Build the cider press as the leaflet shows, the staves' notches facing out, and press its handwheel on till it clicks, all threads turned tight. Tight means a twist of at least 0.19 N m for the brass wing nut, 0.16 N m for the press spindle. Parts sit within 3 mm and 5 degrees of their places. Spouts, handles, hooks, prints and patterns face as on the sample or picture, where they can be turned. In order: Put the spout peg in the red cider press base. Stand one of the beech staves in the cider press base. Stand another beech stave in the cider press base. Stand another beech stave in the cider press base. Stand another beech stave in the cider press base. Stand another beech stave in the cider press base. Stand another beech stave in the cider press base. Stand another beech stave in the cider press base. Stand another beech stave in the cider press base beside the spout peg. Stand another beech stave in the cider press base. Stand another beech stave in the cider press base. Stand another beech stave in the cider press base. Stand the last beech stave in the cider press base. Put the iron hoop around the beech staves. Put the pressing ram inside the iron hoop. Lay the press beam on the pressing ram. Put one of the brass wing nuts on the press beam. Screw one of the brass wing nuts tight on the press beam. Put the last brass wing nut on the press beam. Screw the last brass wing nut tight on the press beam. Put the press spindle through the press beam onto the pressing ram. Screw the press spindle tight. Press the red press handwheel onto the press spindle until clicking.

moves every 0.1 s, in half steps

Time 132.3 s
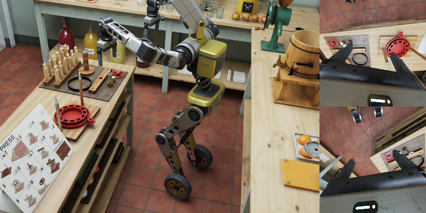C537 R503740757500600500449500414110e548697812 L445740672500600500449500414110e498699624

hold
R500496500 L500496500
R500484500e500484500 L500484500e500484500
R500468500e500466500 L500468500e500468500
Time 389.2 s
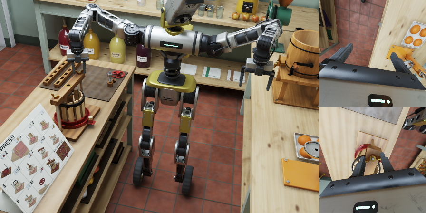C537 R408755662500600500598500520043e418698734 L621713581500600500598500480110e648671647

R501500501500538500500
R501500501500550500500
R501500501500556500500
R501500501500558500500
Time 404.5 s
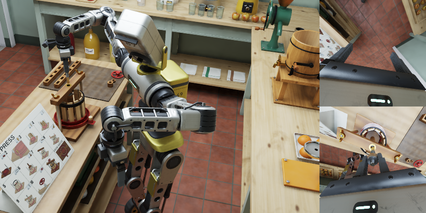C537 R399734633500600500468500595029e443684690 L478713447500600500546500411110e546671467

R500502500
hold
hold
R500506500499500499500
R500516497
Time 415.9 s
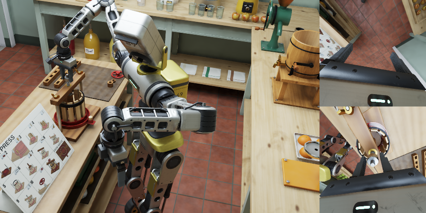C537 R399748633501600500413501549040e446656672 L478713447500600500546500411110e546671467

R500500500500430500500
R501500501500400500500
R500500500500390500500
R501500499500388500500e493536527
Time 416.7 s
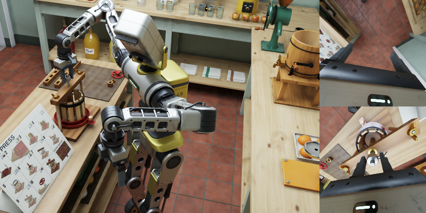C537 R399748633500600501450501413040e444672685 L478713447500600500546500411110e546671467

R500500500501388499500
R500500500500388500500e497530514
R500500500500388500500
R501500501500388500500
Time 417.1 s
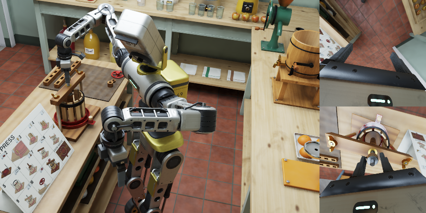C537 R399748633499600501531501405040e443680688 L478713447500600500546500411110e546671467

R500500500500388500500
R500500500500388500500
R499500501501388501500
R500500503501388501500
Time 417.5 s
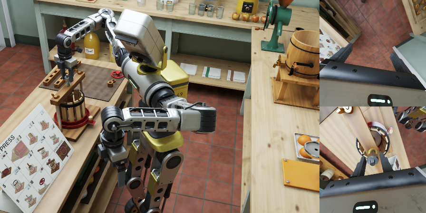C537 R399748633499600500586501449040e442687691 L478713447500600500546500411110e546671467

R501500501501388499500e497520506
R500500500501388499500
R499500499500388500500
R500500500500388500500
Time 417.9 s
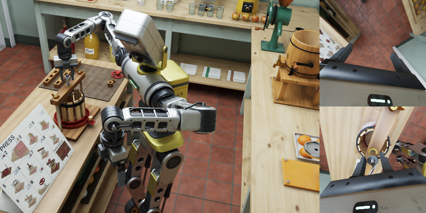C537 R399748633499600499592501539040e441692692 L478713447500600500546500411110e546671467

R499500501500388500500
R497500500500388500500
R500500500500388500500
R500500500500414500500
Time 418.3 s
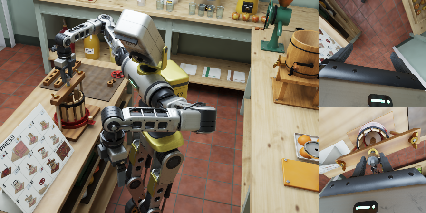C537 R399748633500600499535501594040e440696692 L478713447500600500546500411110e546671467

R500500500500458500500
hold
hold
R500500500500500500460
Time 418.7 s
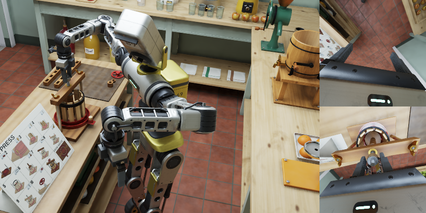C537 R399748633501600499525501597040e440697692 L478713447500600500546500411110e546671467

hold
hold
hold
R500502500500526500500
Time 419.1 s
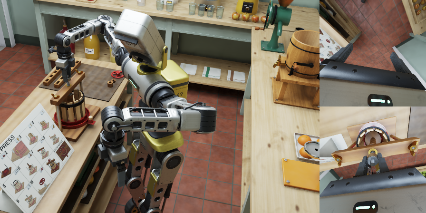C537 R399748633501600499525501597028e440697692 L478713447500600500546500411110e546671467

R500502500500570500500
R500502500500600500500e506476497
R500502500500610500500
R501502499500612500500
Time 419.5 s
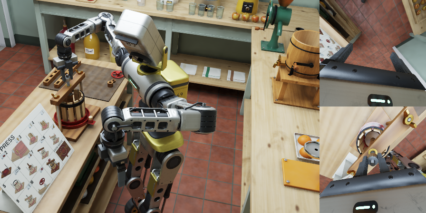C537 R399748633500600499584501554028e441693692 L478713447500600500546500411110e546671467

R501502499500612500500
R501502499500612500500
R501502499500612500500
R501502499500614500500
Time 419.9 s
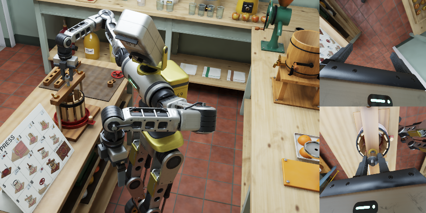C537 R399748633499600500597501475028e442689691 L478713447500600500546500411110e546671467

R501502499500614500500
R500502497500612500500
R500502497500612500500
R500502497500612500500e501466487
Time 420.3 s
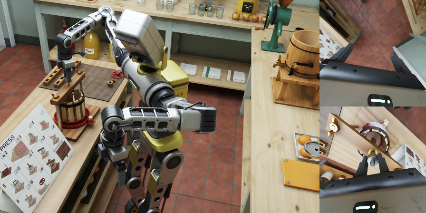C537 R399749633499600501546501411028e442684690 L478713447500600500546500411110e546671467

R500502497500612500500
R499502499500612500500
R499502499500612500500
R499502499500612500500
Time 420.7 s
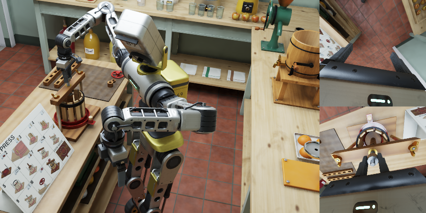C537 R399749633500600501466501406028e443677687 L478713447500600500546500411110e546671467

R499502499500614500500e503460477
R499502499500614500500
R499502499500612500500
R497502500500612500500
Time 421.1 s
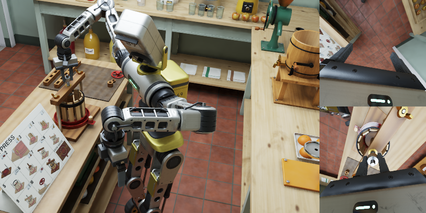C537 R399749633501600501407501463028e444669682 L478713447500600500546500411110e546671467

R497502500500612500500
R497502500500612500500e504458467
R497502500500612500500
R499502501500588500500
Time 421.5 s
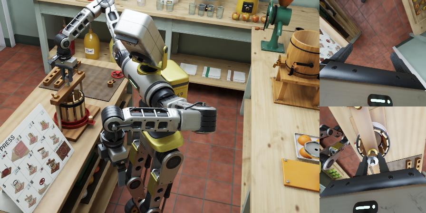C537 R399749633501600500409501542028e445660676 L479713447500600500546500411110e546671467

R499502501500544500500
hold
hold
R500500500500500500512
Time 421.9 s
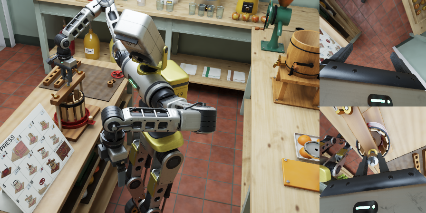C537 R399749633501600500414501552028e445658674 L478713447500600500546500411110e546671467

hold
hold
R500500500500498500500
R500500500500492500500
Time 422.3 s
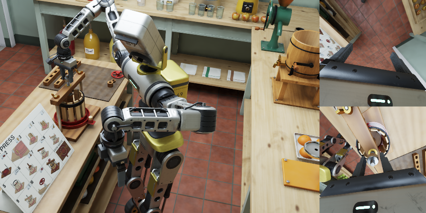C537 R399749633501600500414501551040e445658674 L478713447500600500546500411110e546671467

R500500500500456500500
R500500500500418500500
R500500500500400500500
R500500500500396500500e494534525
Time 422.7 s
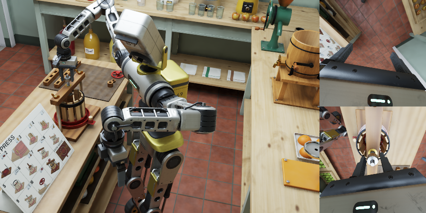C537 R399749633501600500400501494040e444664679 L478713447500600500546500411110e546671467

R500500500500396500500
R501500499500396500500
R501502499500396500500
R500502500500396500500
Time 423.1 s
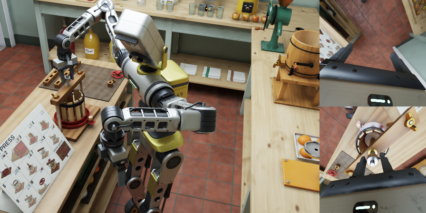C537 R399749633500600501426501433040e443672684 L478713447500600500546500411110e546671467

R500500500500396500500
R500500500500396500500e497526514
R501500501501396501500
R501500501501396501500
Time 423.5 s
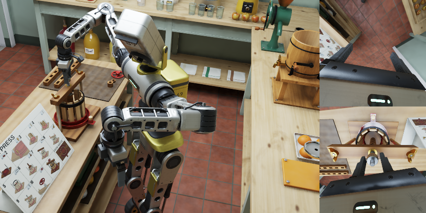C537 R399749633499600501504501400040e443678688 L478713447500600500546500411110e546671467

R500500500500396500500
R500500500501396499500
R500500503501396499500
R499500501500396500500
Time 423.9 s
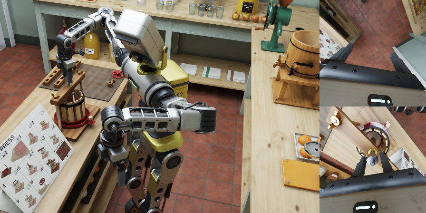C537 R399749633499600500572501431040e442685690 L478713447500600500546500411110e546671467

R499500501500396500500
R500500500500396500500
R500500500500396500500
R500502500501396501500
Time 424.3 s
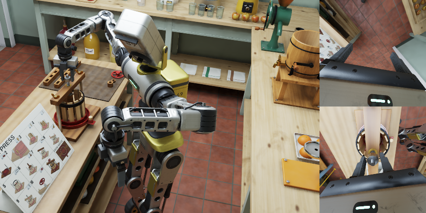C537 R399749633499600499600501501040e442690692 L478713447500600500546500411110e546671467

R499500501501396501500
R500500500500396500500
R500500500501396499500
R500500500501396499500
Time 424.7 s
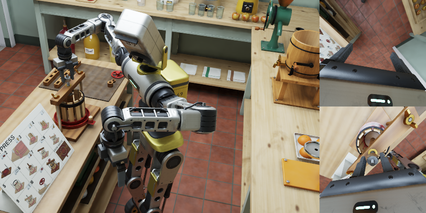C537 R399749633500600499571501571040e441694692 L478713447500600500546500411110e546671467

R499500499500396500500
R500500500500402500500
R500500500500438500500
hold
